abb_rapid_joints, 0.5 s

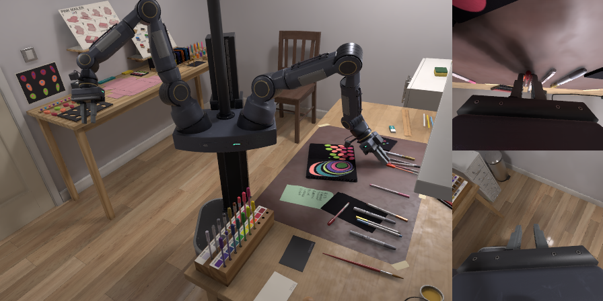R joints 46 -13 -12 113 27 47 -79, 312 -479 347, 61 2 -80, 3 -100 0, 24. L joints 60 50 -33 107 -38 -49 -151, 181 684 19, 40 59 -71, -83 56 0, 16. Torso joints 539. Base. Camera 1367 161 820, -85 -11 -51, -7 99 -10
T_ROB_R: MoveAbsJ [45.8,-12.7,-11.5,113.3,27.2,47.5,-79.4], vmax, fine, tool0;
T_ROB_R: g_MoveTo 24.0;
T_ROB_L: MoveAbsJ [60.4,50.0,-32.9,106.7,-37.7,-48.8,-150.7], vmax, fine, tool0;
T_ROB_L: g_MoveTo 15.9;
Set_torso [538.5];
Set_base [0.0,0.0,0.0];

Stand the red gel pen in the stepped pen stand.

T_ROB_R: MoveAbsJ [45.8,-12.8,-11.5,113.2,27.2,47.5,-79.3], vmax, fine, tool0;
T_ROB_L: MoveAbsJ [61.1,49.8,-32.0,107.0,-37.5,-48.8,-151.7], vmax, fine, tool0;
T_ROB_L: g_MoveTo 0.0;
Set_base [0.2,0.1,0.0];
